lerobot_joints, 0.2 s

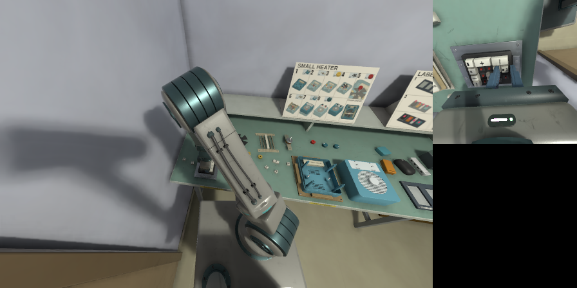R joints -52 37 -22 131 44 19 90, 370 202 49, 0 0 -100, -99 13 0, 23. Torso joints 564. Base. Camera -3 151 766, 60 1 -80, 1 -100 0
{"j1.pos": -52.5, "j2.pos": 37.4, "j3.pos": -22.0, "j4.pos": 130.9, "j5.pos": 43.9, "j6.pos": 19.1, "j7.pos": 90.1, "grip.pos": 21, "t1.pos": 563.5, "forward.pos": 0.0, "left.pos": 0.0, "turn_left.pos": 0.0}

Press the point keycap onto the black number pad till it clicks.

{"j1.pos": -52.4, "j2.pos": 37.3, "j3.pos": -22.0, "j4.pos": 130.9, "j5.pos": 43.8, "j6.pos": 19.1, "j7.pos": 90.1, "grip.pos": 29, "t1.pos": 563.5, "forward.pos": 0.1, "left.pos": 0.0, "turn_left.pos": 0.0}
